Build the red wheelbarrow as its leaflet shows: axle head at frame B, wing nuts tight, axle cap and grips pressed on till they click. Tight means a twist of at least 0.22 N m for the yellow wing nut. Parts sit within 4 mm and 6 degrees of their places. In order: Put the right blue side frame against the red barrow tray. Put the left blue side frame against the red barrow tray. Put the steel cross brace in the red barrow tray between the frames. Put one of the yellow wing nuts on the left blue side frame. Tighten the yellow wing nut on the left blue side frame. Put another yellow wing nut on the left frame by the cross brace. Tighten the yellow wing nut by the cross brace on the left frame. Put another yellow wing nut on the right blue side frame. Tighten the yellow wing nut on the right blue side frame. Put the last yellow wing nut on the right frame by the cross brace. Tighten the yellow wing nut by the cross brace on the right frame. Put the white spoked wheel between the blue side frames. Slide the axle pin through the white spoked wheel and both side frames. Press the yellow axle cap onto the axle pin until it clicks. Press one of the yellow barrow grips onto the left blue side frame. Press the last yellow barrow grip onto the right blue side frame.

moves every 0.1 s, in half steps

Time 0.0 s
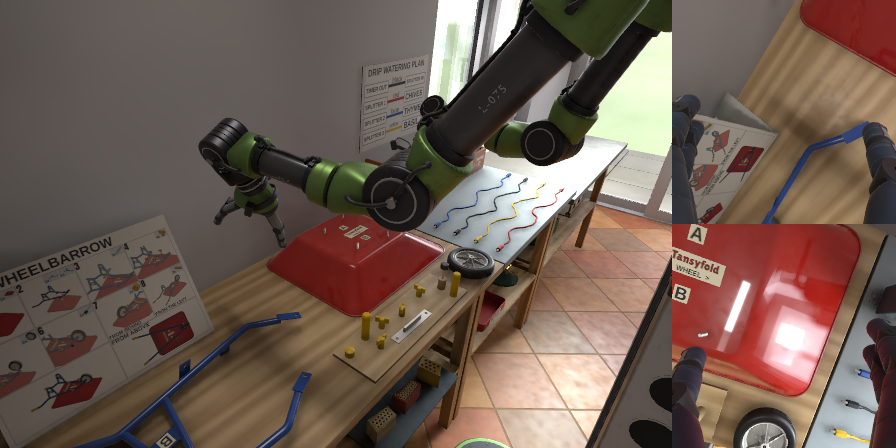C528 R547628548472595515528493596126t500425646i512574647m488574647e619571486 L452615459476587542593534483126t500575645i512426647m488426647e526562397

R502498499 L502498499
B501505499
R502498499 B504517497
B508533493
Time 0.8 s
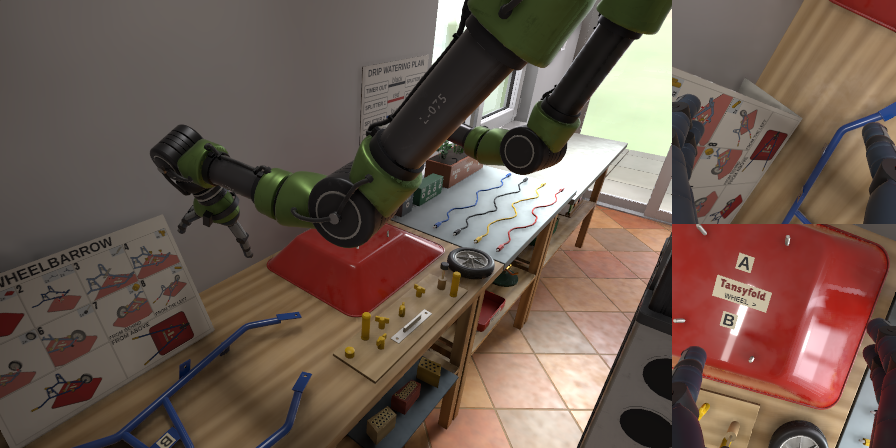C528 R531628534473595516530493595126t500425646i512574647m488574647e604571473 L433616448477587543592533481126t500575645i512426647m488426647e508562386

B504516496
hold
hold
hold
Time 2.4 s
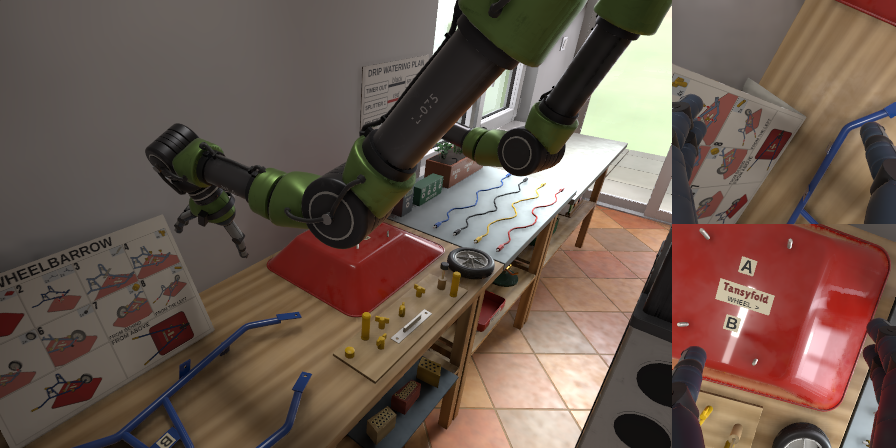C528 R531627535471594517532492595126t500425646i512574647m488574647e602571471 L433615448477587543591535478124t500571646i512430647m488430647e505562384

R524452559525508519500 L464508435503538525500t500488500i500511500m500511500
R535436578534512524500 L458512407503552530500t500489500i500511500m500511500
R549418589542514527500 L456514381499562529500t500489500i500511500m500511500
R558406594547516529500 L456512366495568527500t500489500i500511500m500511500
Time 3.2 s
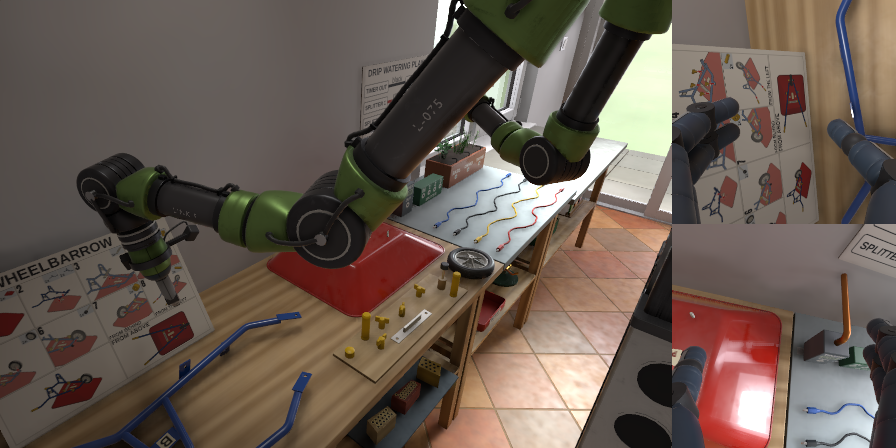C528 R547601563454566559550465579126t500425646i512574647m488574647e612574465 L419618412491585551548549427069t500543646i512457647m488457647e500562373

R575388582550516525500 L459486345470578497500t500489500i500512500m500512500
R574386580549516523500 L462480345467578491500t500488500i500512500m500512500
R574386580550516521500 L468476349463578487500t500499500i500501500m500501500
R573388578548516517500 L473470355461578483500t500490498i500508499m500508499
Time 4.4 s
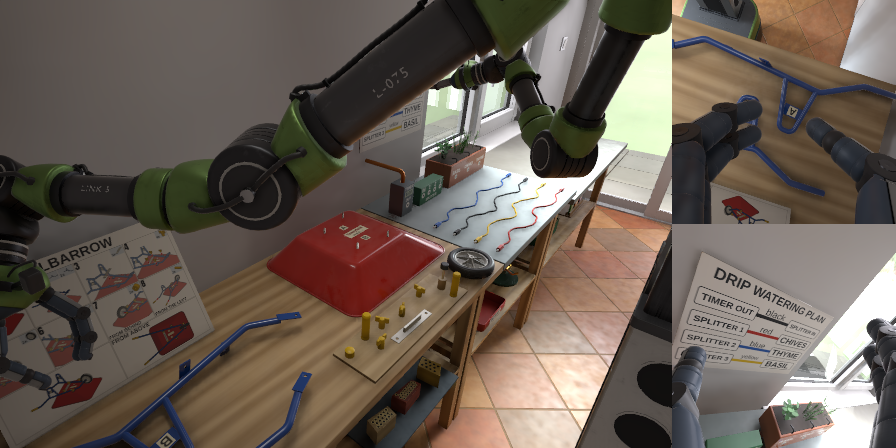C528 R578551596462502593573440531126t500425646i512574647m488574647e618573470 L411606350545586478452503412036t500527646i512474646m488474646e479545367

R524468508512506501500 L501482464488516488500
hold
hold
L504498498
hold
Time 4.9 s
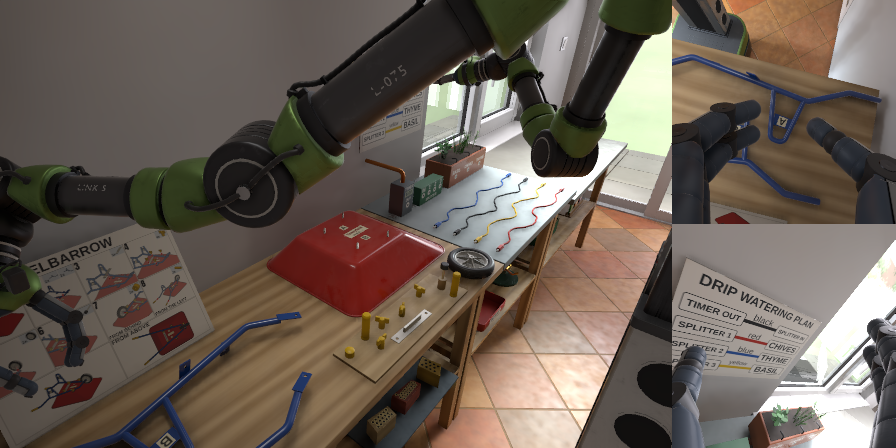C528 R580548596464499593574439528126t500425646i512574647m488574647e619573471 L410604347548583472448501415038t500528646i512473646m488473646e478544367

hold
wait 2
R505500497 L504498498
R505498497 L505496497
hold
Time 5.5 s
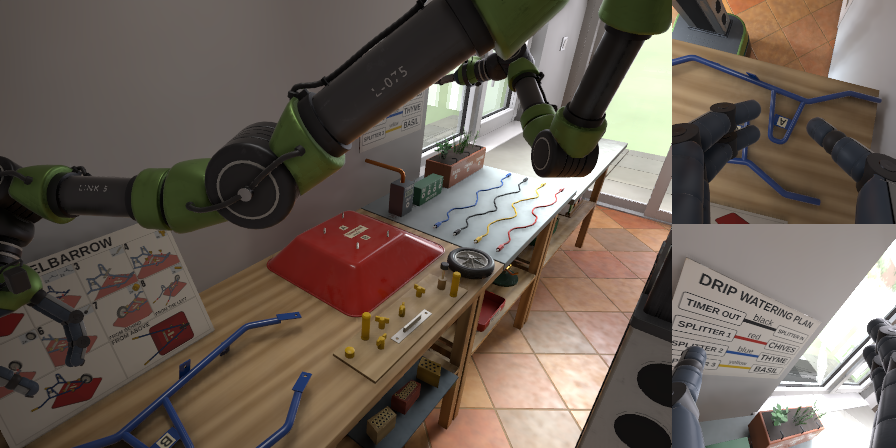C528 R580548596464499593574439528126t500425646i512574647m488574647e619573470 L411604347548583472448501415038t500528646i512473646m488473646e479545367

hold
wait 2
R502500499
R502506499 L503504501
R504516498e499516503 L503514501e498514501
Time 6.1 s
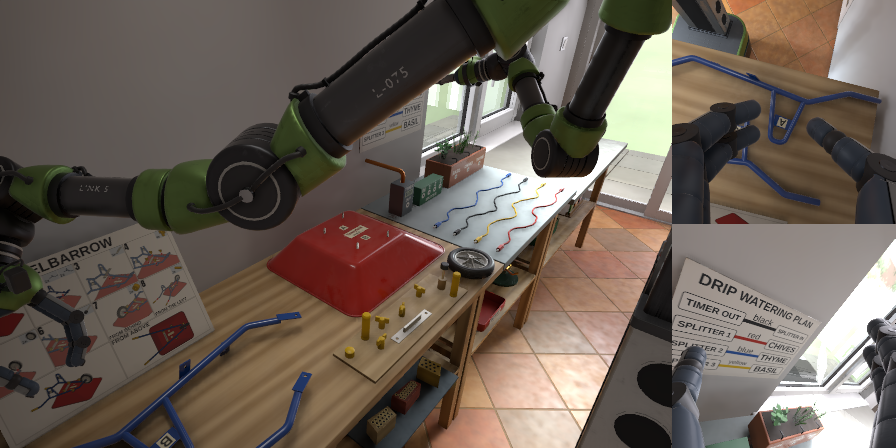C528 R580548596464499593574439528126t500425646i512574647m488574647e619573470 L411604347548583472448501414038t500528646i512473646m488473646e479545367

R504530498e499532503 L502530499e498530501
R504544498e499548503 L504544498e498548501
R502556499e498556501 L504556498e498552501
R502568499e499558498 L502568499e496552502
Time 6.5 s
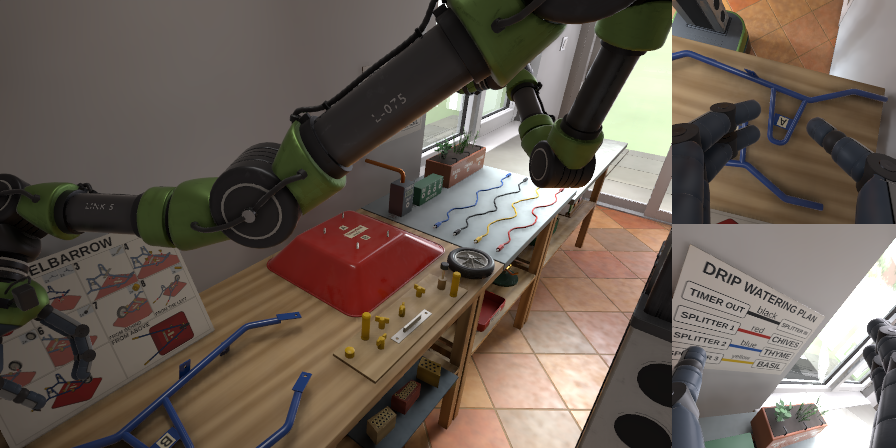C528 R580555596464499593574439528126t500425646i512574647m488574647e619579470 L411611347548583472448501414038t500528646i512473646m488473646e479551367

R502568499e499560498 L502568499e496554502
R502568499e499560498 L502566499e496554502
R504560498e498558501 L502558499e498556501
R504558498e498558501 L504556498e498556501
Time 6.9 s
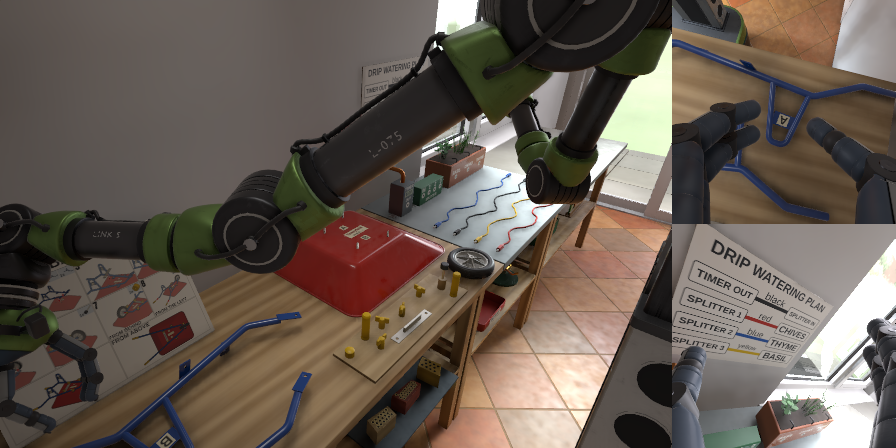C528 R580565596464499593574439528126t500425646i512574647m488574647e619588470 L411622347548583472448501415038t500528646i512473646m488473646e479560367

R504558498e499558503 L504556498e498556501
R502558499e499558503 L504558498e498556501
R502560499e498558501 L502558499e496556502
R502558499e499558503 L502558499e496556502
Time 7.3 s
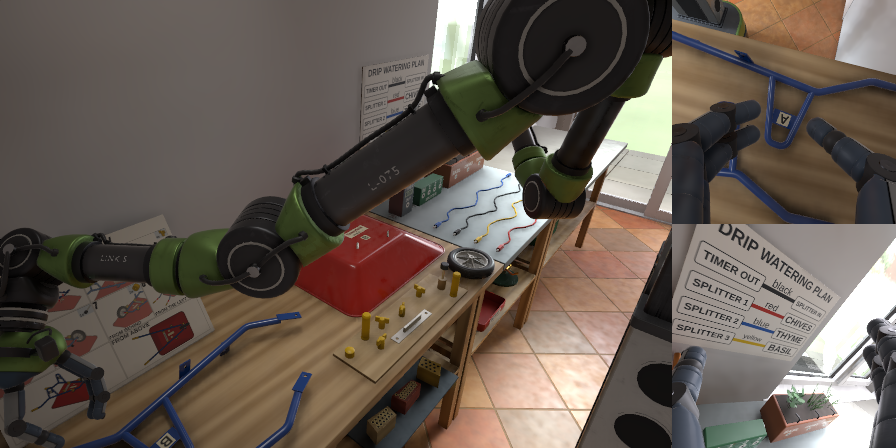C528 R580575596464499593574439528126t500425646i512574647m488574647e619597470 L411631347548583472448501415038t500528646i512473646m488473646e479569367

R502558499e499558503 L502556499e498556501
R502556499e499558503 L502556499e498556501
R502558499e499558503 L502558499e498556501
R502556499e499558503 L502556499e498558501
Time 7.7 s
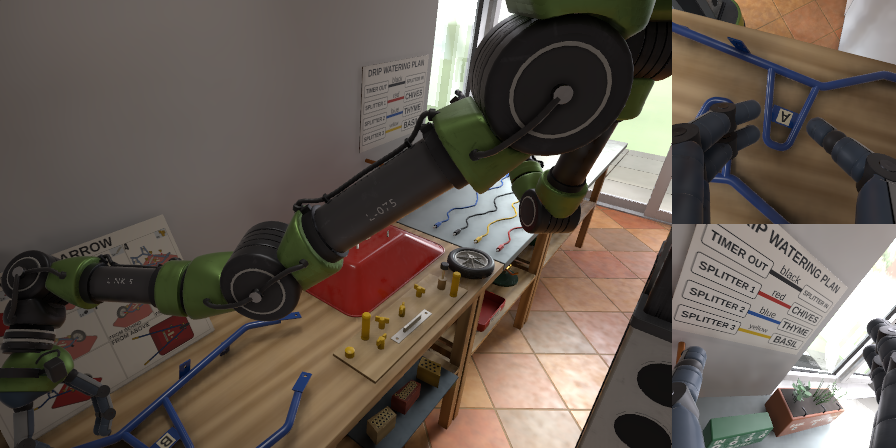C528 R580584596464499593574439528126t500425646i512574647m488574647e619607470 L411640347548583472448501415038t500528646i512473646m488473646e479578367

R502558499e498560501 L502558499e498558501
R502556499e499560503 L502556499e498558501
R504550498e500558504 L504550498e500560500
R504538498e499550507 L502538499e500552500
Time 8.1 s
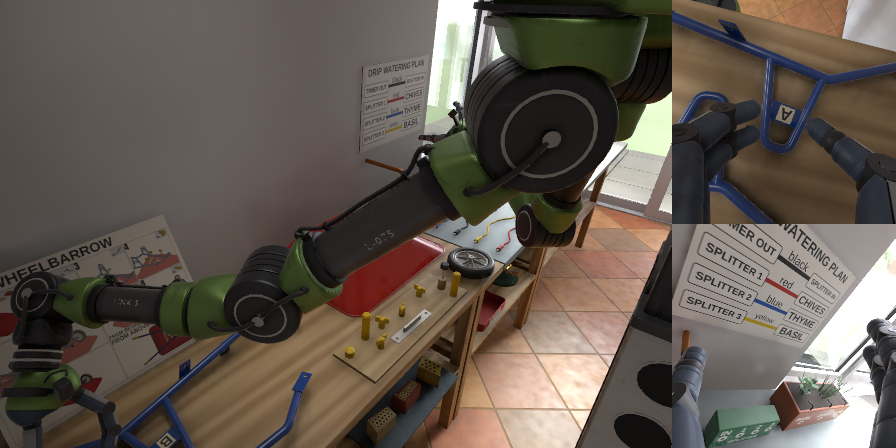C528 R580593596464499593574439528126t500425646i512574647m488574647e619616470 L411649347548583472448501415038t500528646i512473646m488473646e479588367

hold
L502508499
R502502499
hold
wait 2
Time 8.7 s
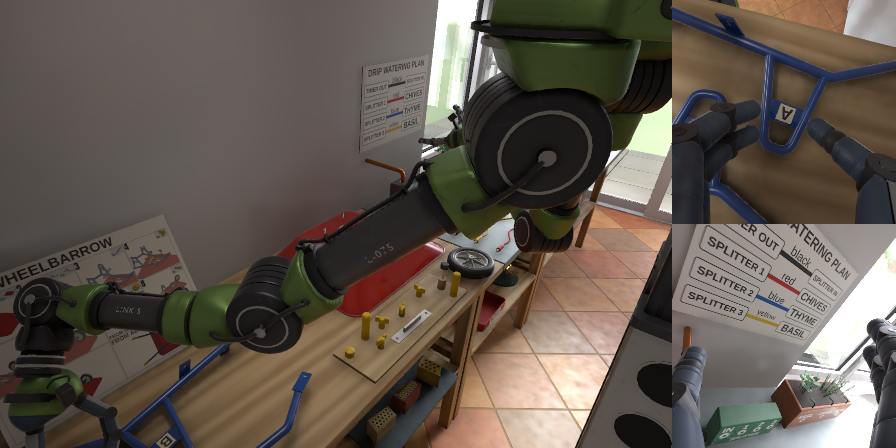C528 R580594596464499593574439528126t500425646i512574647m488574647e619620470 L411651347548583472448501415038t500528646i512473646m488473646e479592367

L513502505499500494500
L527508509500500487500
L543520515499500479500
L553534514496500473500
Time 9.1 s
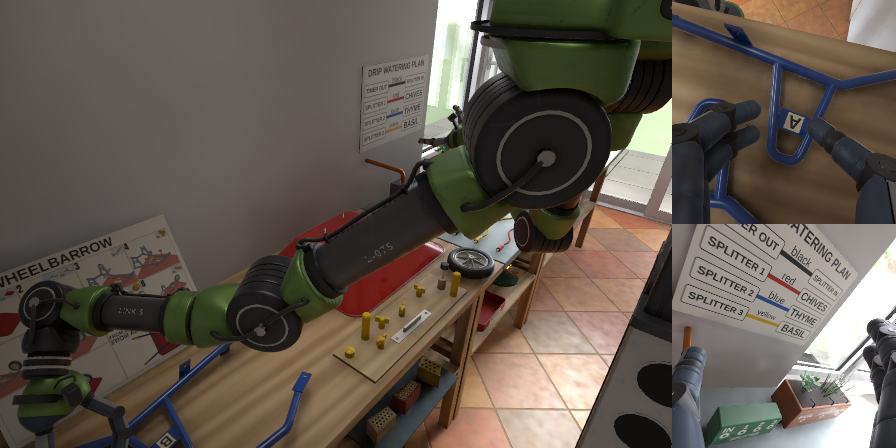C528 R580595596464499593574439528126t500425646i512574647m488574647e619620470 L415652348553580472448505414038t500528646i512473646m488473646e479592368

L553552504494502478500
L548562488494502487500
L537560480495502494500
L526548481496502497500
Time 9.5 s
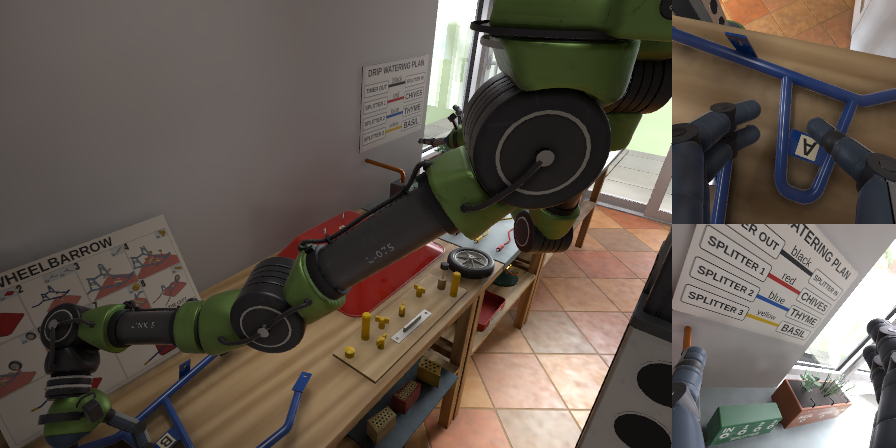C528 R580595596464499593574439528126t500425646i512574647m488574647e619620470 L422661347559574469448506415038t500528646i512473646m488473646e480593368

L516530488
L510516493
hold
hold
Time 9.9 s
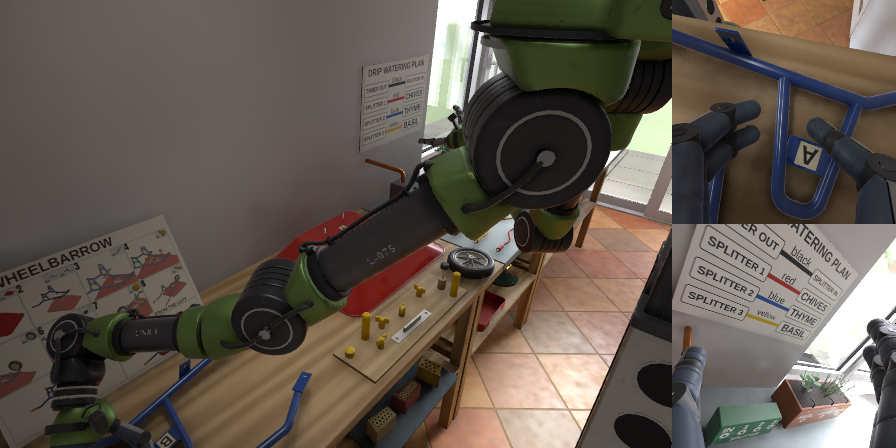C528 R580595596464499593574439528126t500425646i512574647m488574647e619620470 L423664346560574468448506415038t500528646i512473646m488473646e480594368

hold
hold
L513510494
L523524487499500503500
L532536483
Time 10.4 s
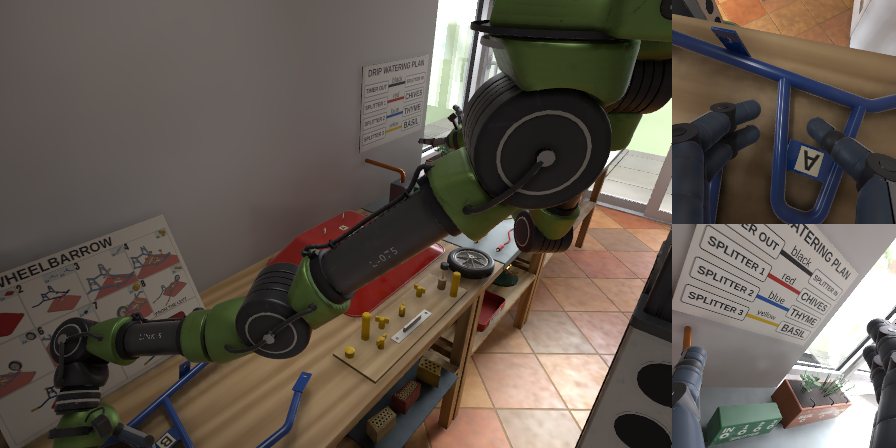C528 R580595596464499593574439528126t500425646i512574647m488574647e619620470 L425666345559574468447505415038t500528646i512473646m488473646e482595368

L535540481
L533538482
L530532484
L521522488
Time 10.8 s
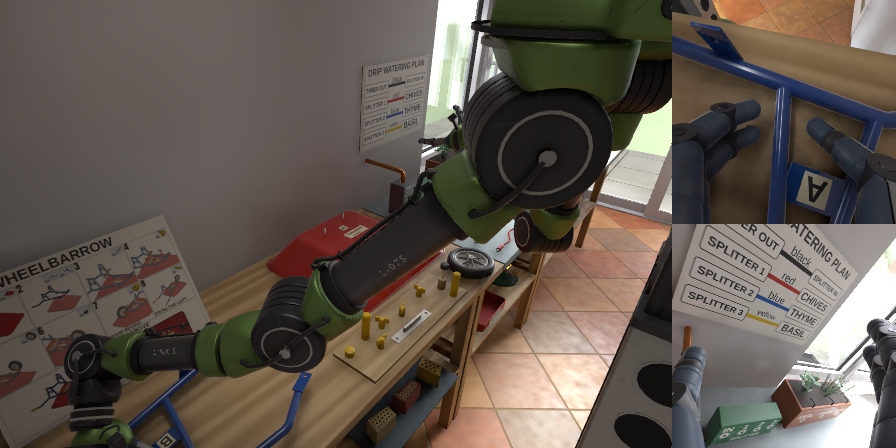C528 R580595596464499593574439528126t500425646i512574647m488574647e619620470 L429672343559574468447505415038t500528646i512473646m488473646e486600366

L513512494
hold
hold
hold
Lt500494500i500505500m500505500
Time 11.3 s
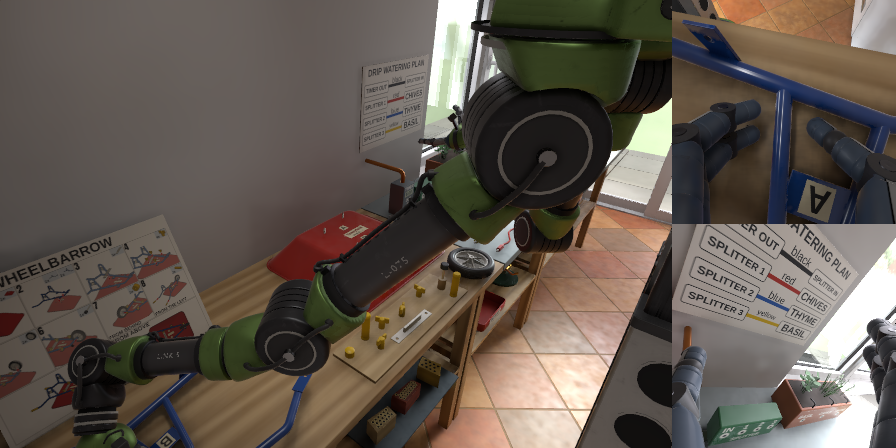C528 R580595596464499593574439528126t500425646i512574647m488574647e619620470 L430673342559574468447505415037t500527646i512473646m488473646e488601366

hold
hold
Lt500494499i500505500m500505500
Lt500494500i500504500m500504500
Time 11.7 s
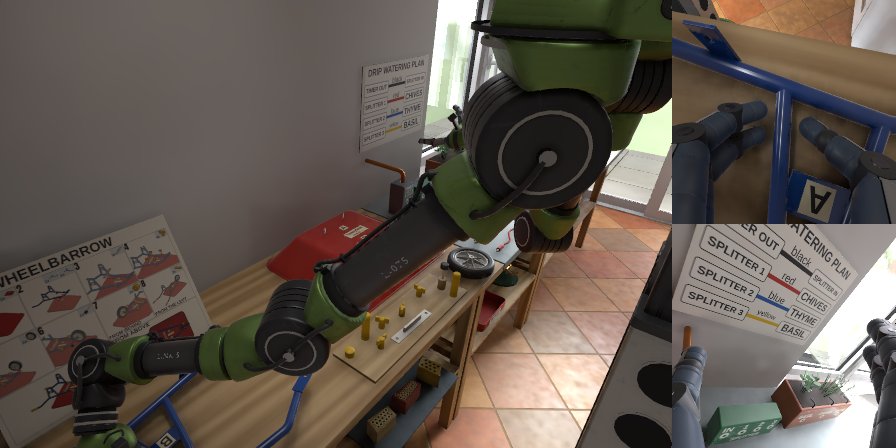C528 R580595596464499593574439528126t500425646i512574647m488574647e619620470 L430673342559574468447505415024t500520645i512479646m488479646e488601366

Li500504500m500504500
Lt500495500i500504500m500504500
Lt500495500i500504500m500504500
Lt500495500i500504500m500504500
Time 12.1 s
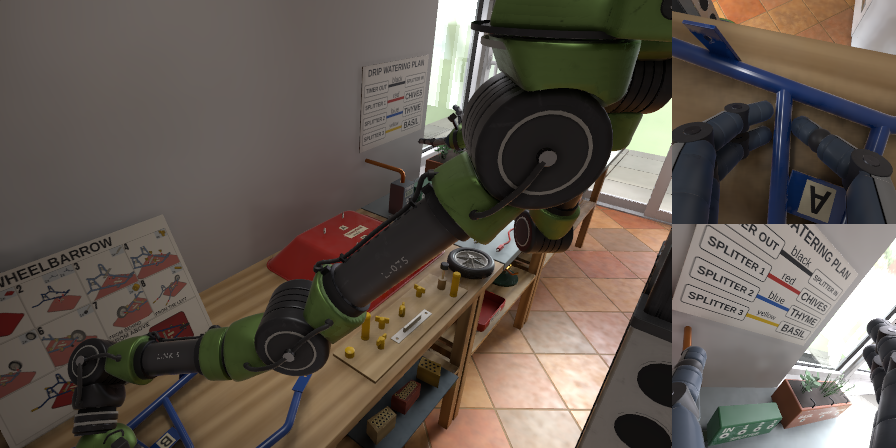C528 R580595596464499593574439528126t500425646i512574647m488574647e619620470 L430673342559574468447505415014t500514646i512484646m488484646e488601366

Lt500497500i500504500m500504500
Lt500501500i500504500m500504500
Li500505500m500505500
Lt500493498i500504499m500504499
Lt500480491i500512495m500512495
Lt500469482i500520490m500519490
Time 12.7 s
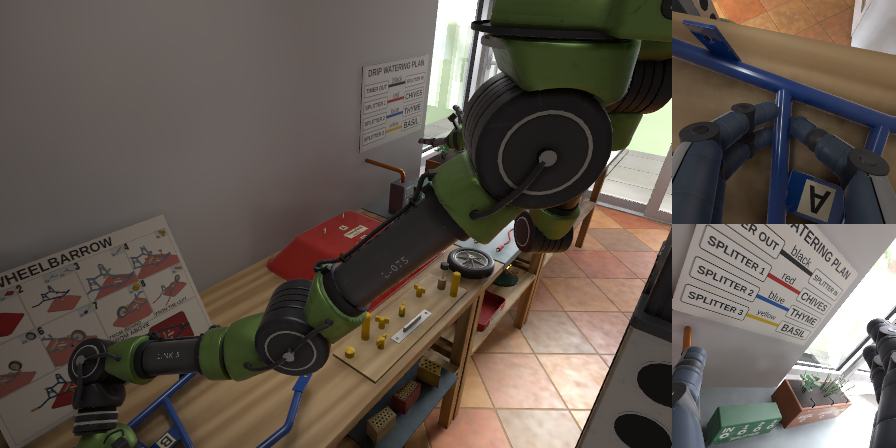C528 R580595596464499593574439528126t500425646i512574647m488574647e619620470 L430673342559574468447505415008t500512646i512487647m488487647e488601366

Lt500468480i500523488m500523488
Li500524488m500524488
hold
hold
L502476499
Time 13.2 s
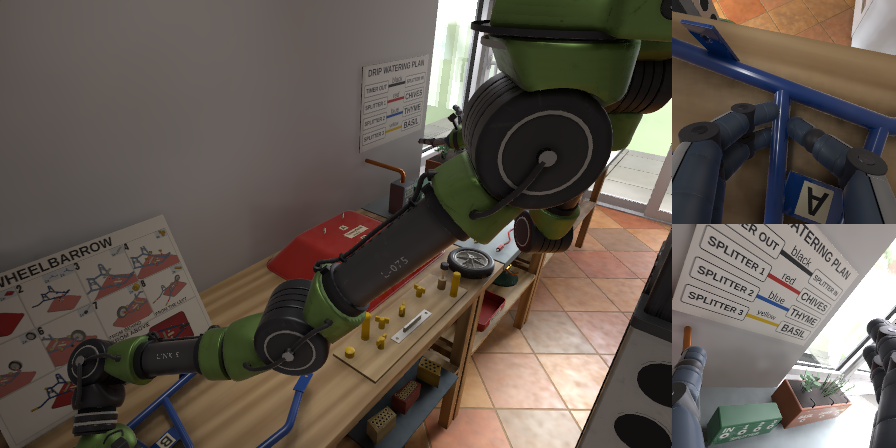C528 R580595596464499593574439528126t500425646i512574647m488574647e619620470 L430673342559574468448505415005t500510644i512488646m488488646e487601366

L500454500
L500430500500500500500
L500416500
L501408502t500474484i500525487m500524487
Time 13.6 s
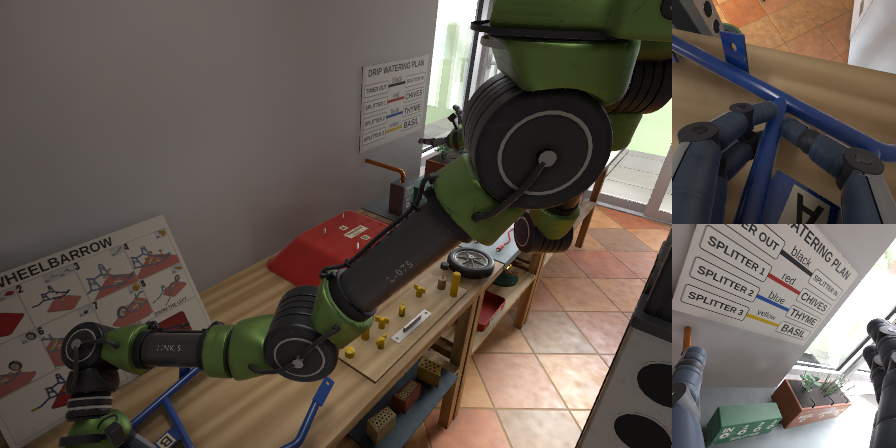C528 R580595596464499593574439528126t500425646i512574647m488574647e619620470 L430663342559574468448505415000t500505642i512486647m488492645e490603365

L495404504t500477487i500528485m500520489
L476406520500500509500
L453404540499500521500t500478487i500529484
L431404564499500531500
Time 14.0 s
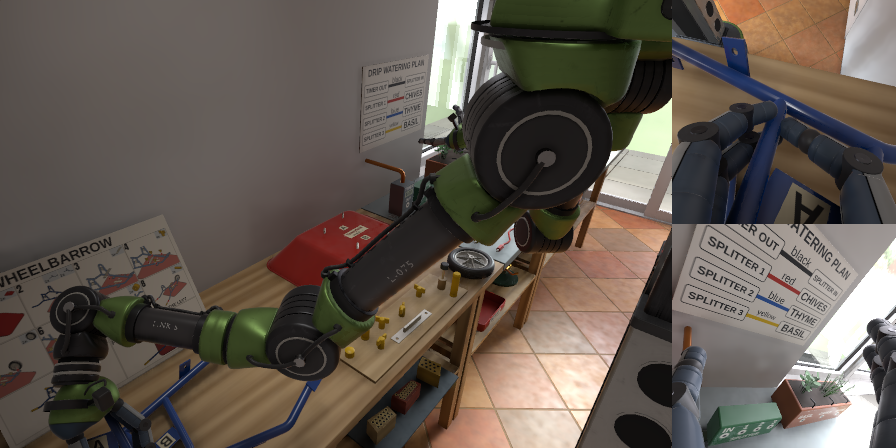C528 R580595596464499593574439528126t500425646i512574647m488574647e619620470 L426649346554578468447501415000t500505642i512486647m488493645e491604366

L422404586499500540500
L420406602501500544500
L425408616503502543500
L433410623505502542500
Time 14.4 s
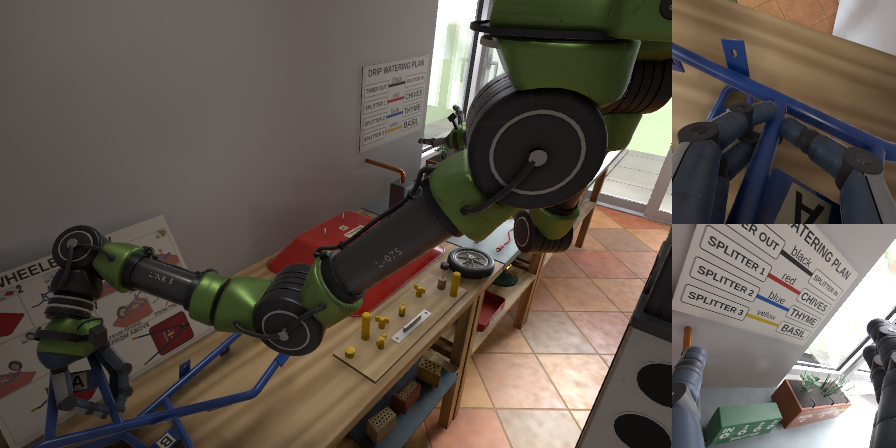C528 R580595596464499593574439528126t500425646i512574647m488574647e619620470 L413635362535588468448489415000t500505642i512486647m488493645e487599373

L442412630505502542500t500479488i500530483
L452416636506502541500
L461418641507502539500
L471420644511502537500
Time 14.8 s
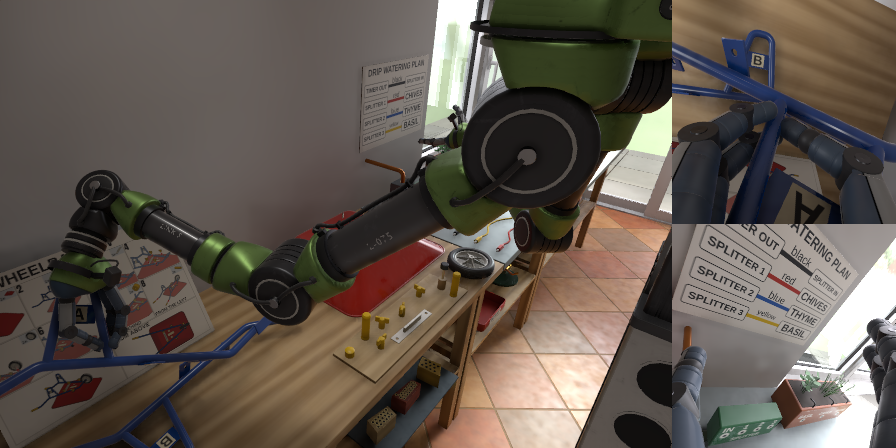C528 R580595596464499593574439528126t500425646i512574647m488574647e619620470 L404623383514594470450481415000t500505642i512486647m488493645e484594383

L481422646512504534500
L491424648514504533500
L501428650513504532500
L511430652515504531500
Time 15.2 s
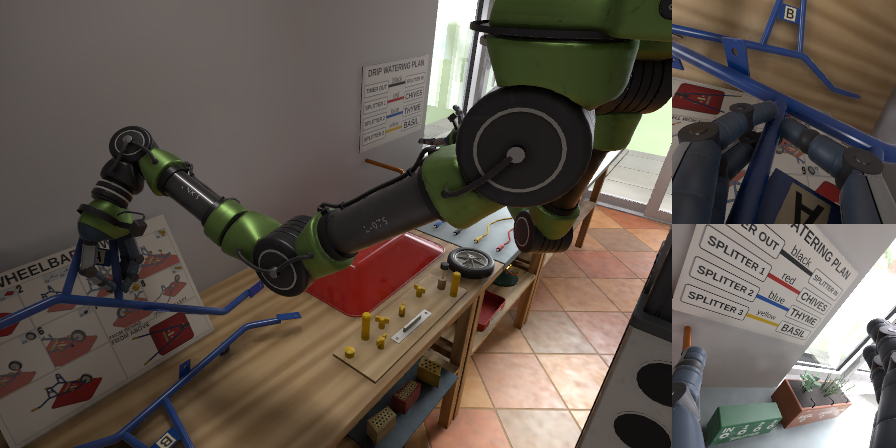C528 R580595596464499593574439528126t500425646i512574647m488574647e619620470 L402612406496597476453477415000t500505642i512486647m488493645e484589393

L518434653516504528500t500480489i500531482
L526436652517506527500
L534438650518506524500
L545442649520506524500
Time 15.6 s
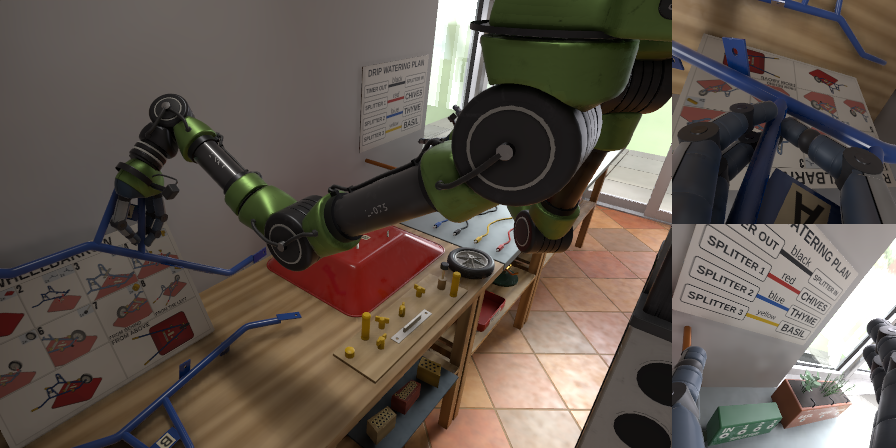C528 R580595596464499593574439528126t500425646i512574647m488574647e619620470 L405602430481597485453478414000t500505642i512486647m488493645e488585404

L553444648519506522500
L561450646520506519500
L567452645522506518500
L574456642521506516500
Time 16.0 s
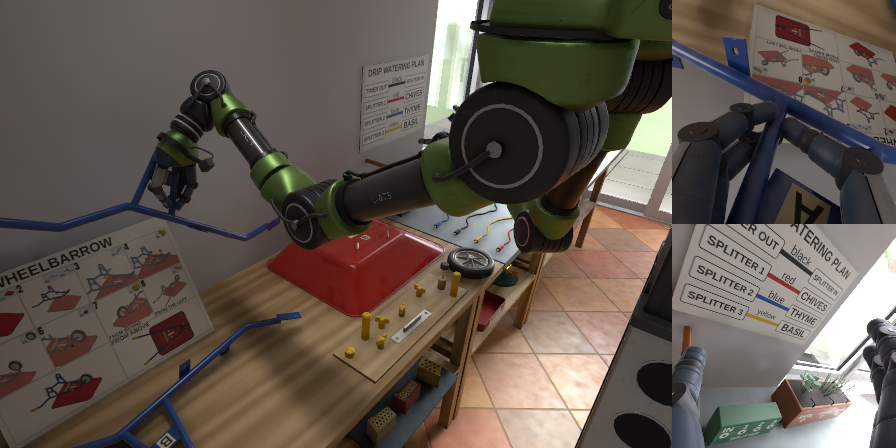C528 R580595596464499593574439528126t500425646i512574647m488574647e619620470 L414595454470595496453482414000t500505642i512486647m488493645e493582414

L582460638522508514500t500481490i500531481m500518490
L589464635521508512500
L594466632522508509500
L601472629521508508500
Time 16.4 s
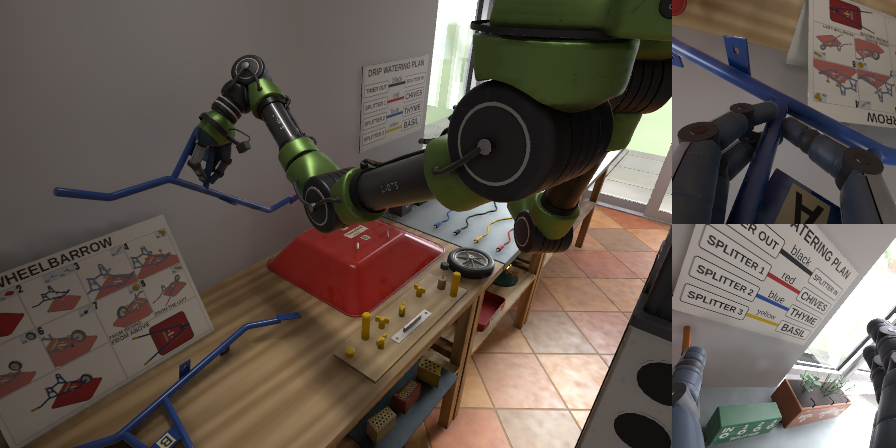C528 R580595597464499593574439528126t500425646i512574647m488574647e619620470 L428589476464593508451488414000t500505642i512487646m488493645e501579423

L606478624522508505500
L612484619521510503500
L617490615521510501500
L623498610521512499500
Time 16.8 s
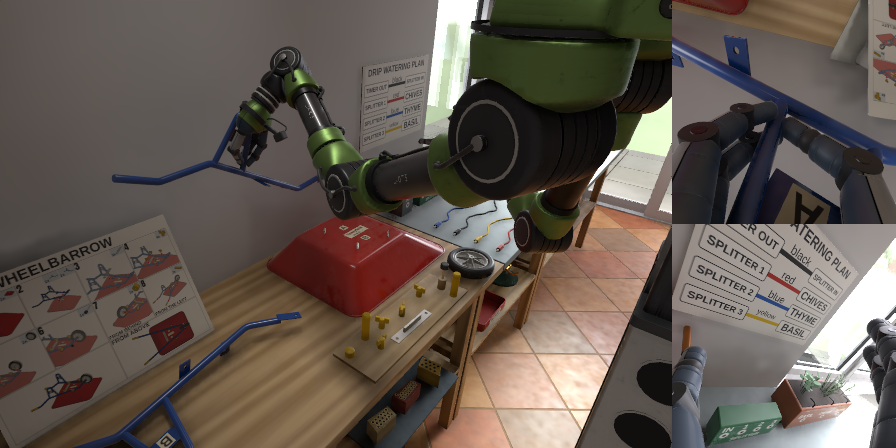C528 R581595597464499593574439528126t500425646i512574647m488574647e619620470 L445587495462591519447496416000t500505642i512487646m488493645e510577430

L626508606520512495500t500481490i500532480
L628520601520512491500
L627534594518512487500
L623554585517514481500
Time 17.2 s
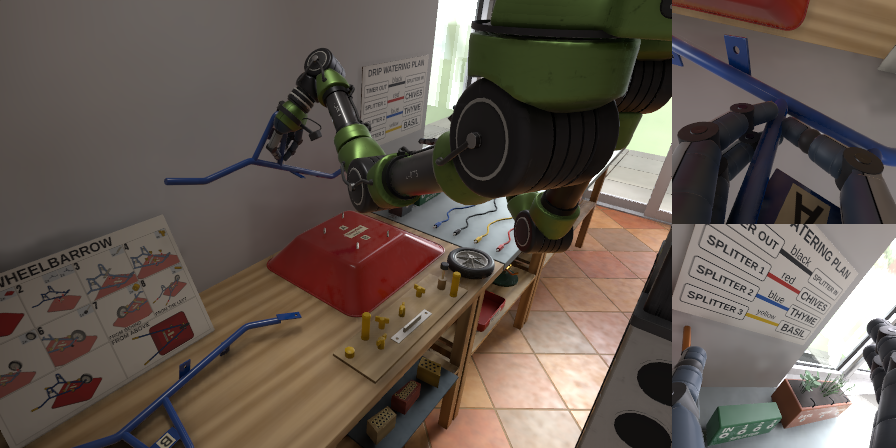C528 R581595597464499593574439528126t500425646i512574647m488574647e619620470 L465591512468590531441507419000t500505642i512487646m488493645e519576435

L611576575517514474500
L585604557516512464500
L553628537516510455500
L508642512516506450500
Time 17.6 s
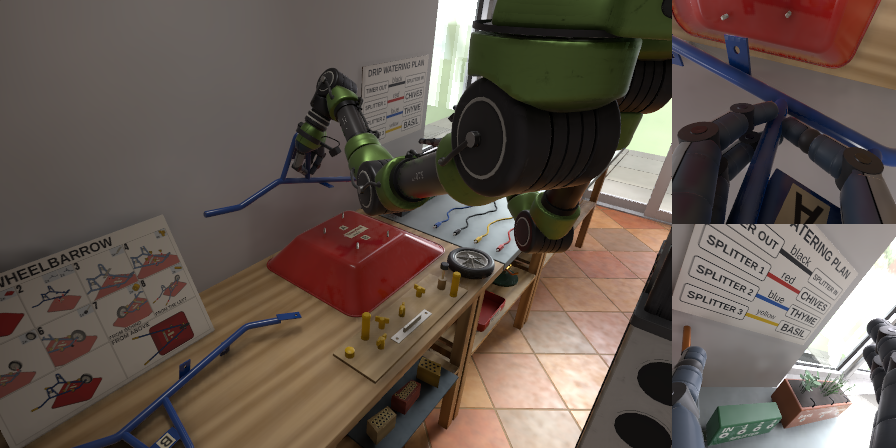C528 R581595597464499593574439528126t500425646i512574647m488574647e619620470 L478607522487591539439524424000t500505643i512487646m488493645e523578435

L472642491518500449500
L454626478515496457500
L455608475512496470500t500482491i500532479
L468582480509496482500
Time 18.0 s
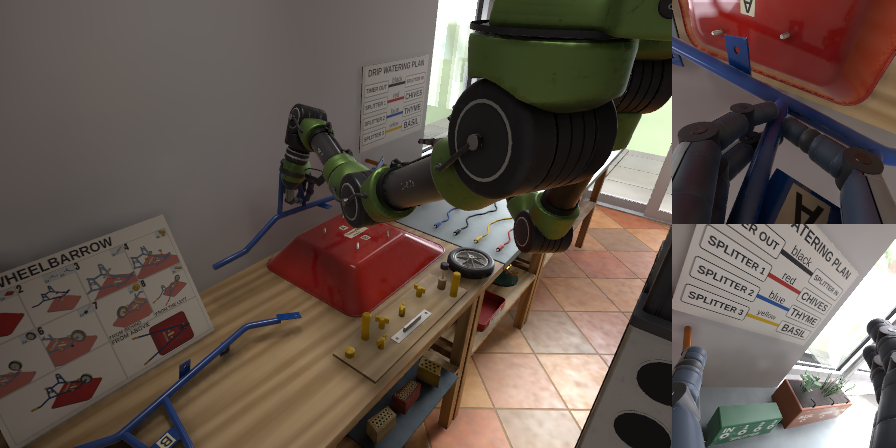C528 R580595596464499593574439528126t500425646i512574647m488574647e619620470 L473627520506589545447541426000t500506643i512487646m488493645e516581430

L483560488
L494536492
L497518495
hold
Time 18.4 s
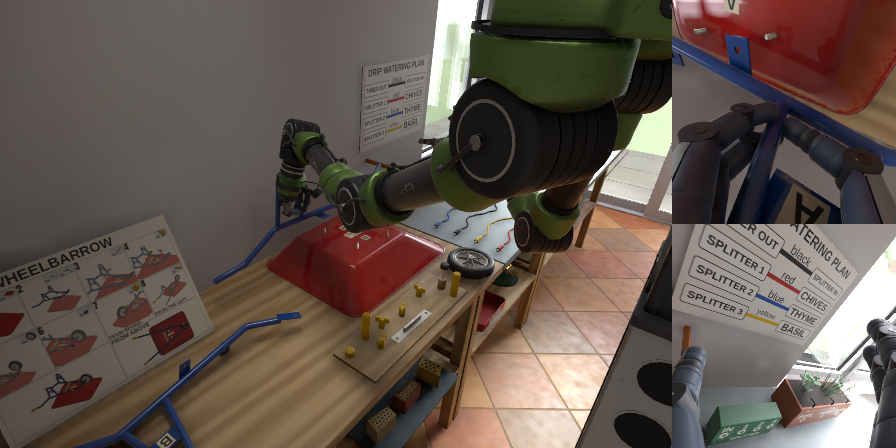C528 R581595597464499593574439528126t500425646i512574647m488574647e619620470 L472634520507588547449543426000t500506643i512487646m488493645e515583429

hold
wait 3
Li500532478m500517491
L500494496
hold
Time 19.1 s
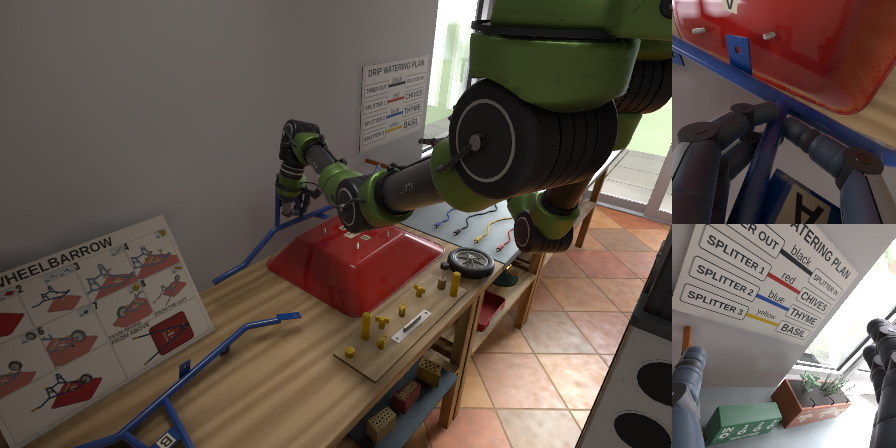C528 R581595597464499593574439528126t500425646i512574647m488574647e619620470 L471634519507588547449543426000t500506643i512487646m488493645e515583428

hold
hold
L500496496
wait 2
L500502496502504499500
L499508494502508499500
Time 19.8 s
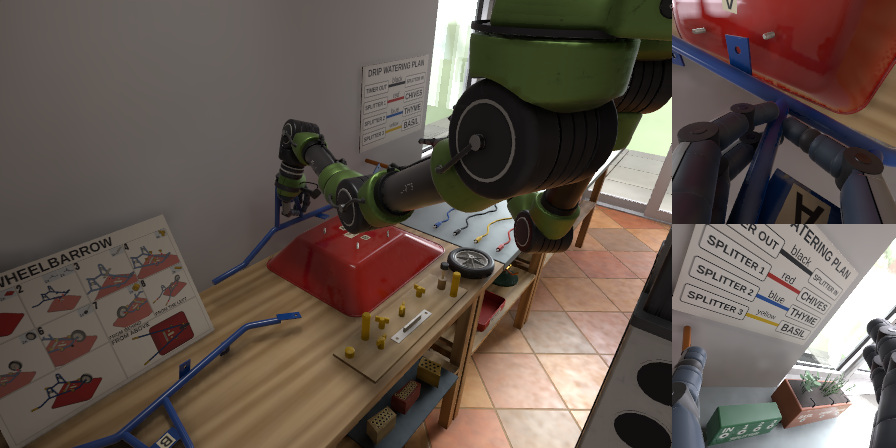C528 R581595597464499593574439528126t500425646i512574647m488574647e619620470 L471634519507588547448543426000t500506643i512487646m488493645e515583428

L499512494502510499500
L497514495502512499500t500482492i500533478
L497512495502512499500
L498512496502512499500
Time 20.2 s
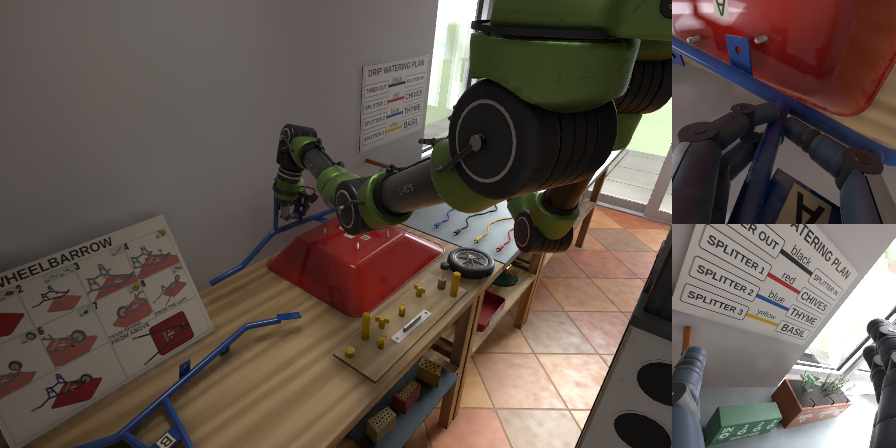C528 R580595597464499593574439528126t500425646i512574647m488574647e619620470 L471636519511588547444544430000t500507644i512488646m488494645e514584428

L500512496500510500500
L500512496501510502500
L499512494503510501500
L499510494503510501500
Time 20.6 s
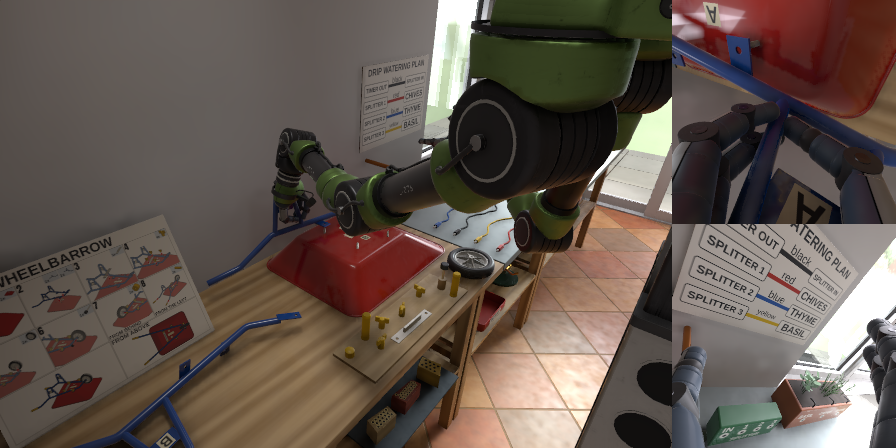C528 R581595597464499593574439528126t500425646i512574647m488574647e619620470 L471639519513588546440544434000t500507644i512488646m488494645e514584427

L499508494
hold
L500500496
hold
hold
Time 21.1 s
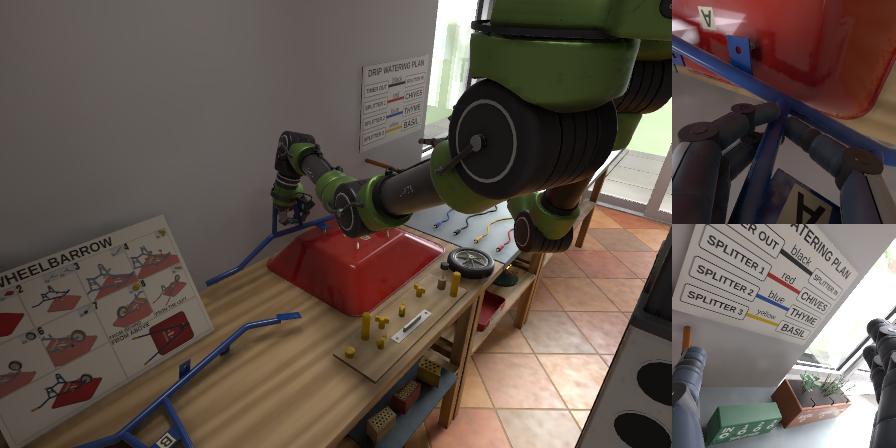C528 R581595597464499593574439528126t500425646i512574647m488574647e619620470 L471640519514588546438544435000t500507644i512488646m488494645e514585427

L501496497
L501496497500502500500
L502498499
L501500497
L501502497
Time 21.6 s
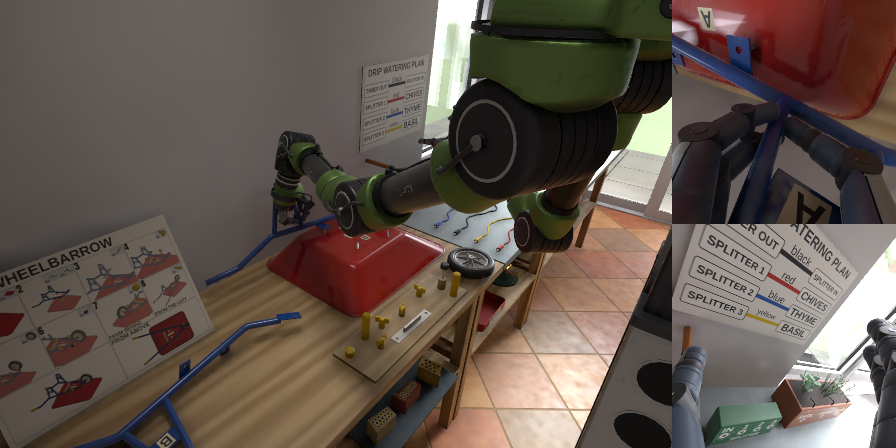C528 R580595597464499593574439528126t500425646i512574647m488574647e619620470 L471640519514588546437544435000t500507644i512488646m488494645e514584427

L501504497
L501506497t500480490i500533477m500515491
L501508497
L500510496
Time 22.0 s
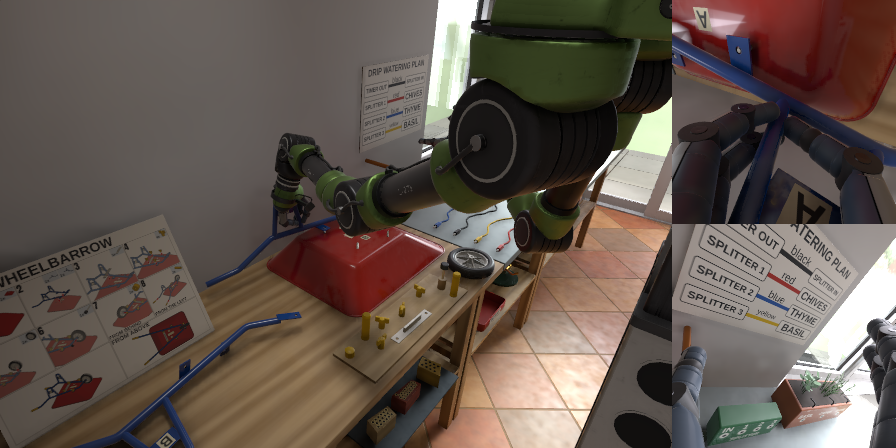C528 R580595597464499593574439528126t500425646i512574647m488574647e619620470 L471642519514588546437544436000t500507644i512488646m488494645e514584427

L500512496
L500512496
L500512496
L500510496
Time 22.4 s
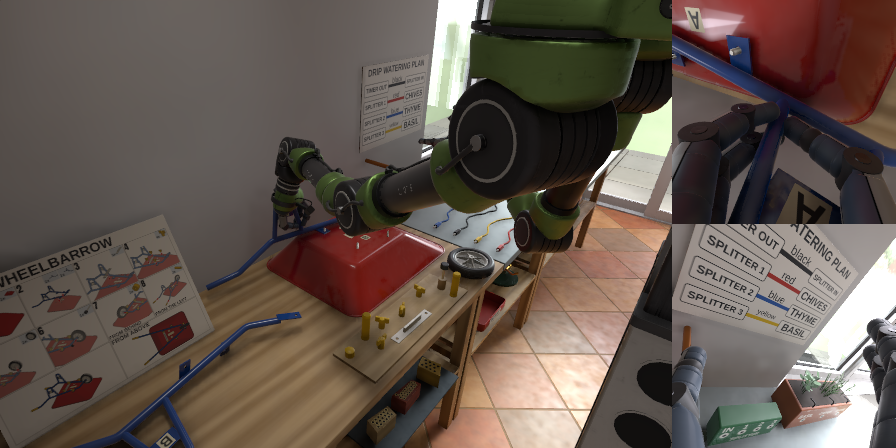C528 R580595597464499593574439528126t500425646i512574647m488574647e619620470 L471644519514588546437544436000t500507644i512488646m488494645e514584427

L500508496
L500506496
hold
hold
hold
